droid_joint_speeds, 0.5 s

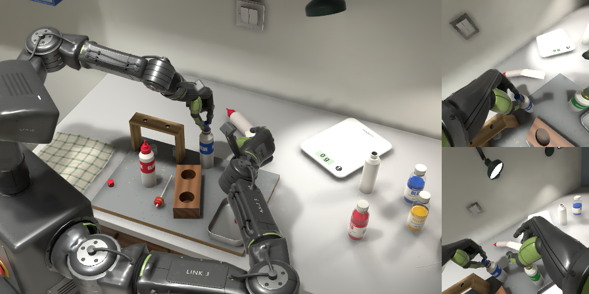R joints 97 61 -97 120 31 -33 135, 546 -119 221, 35 82 -45, 94 -34 11, 23, tips 15 20 124, 15 74 126, 6 44 74, -10 40 66, -22 39 59. L joints 107 25 -98 95 70 -71 91, 560 28 167, 3 -23 -97, -98 -18 1, 4, tips 16 -34 124, 16 -60 125, 7 -45 62, -10 -43 56, -22 -42 51. Torso joints 271. Base. Camera -291 -846 1187, 53 51 -67, 69 -72 0

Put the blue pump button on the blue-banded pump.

[0.00, 0.00, 0.00, 0.00, 0.00, 0.00, 0.00, 0.75, 0.000, 0.000, 0.000, 0.000, 0.000, 0.000, 0.000, 0.000, 0.000, 0.000, 0.000, 0.000, 0.000, 0.000, 0.000, 0.00, 0.00, 0.00, 0.00, 0.00, 0.00, 0.00, 0.78, -0.002, 0.033, 0.002, -0.003, -0.033, 0.002, 0.000, 0.002, 0.008, 0.001, 0.003, 0.008, -0.001, 0.002, 0.006, 0.000, 0.000, 0.000, 0.000]
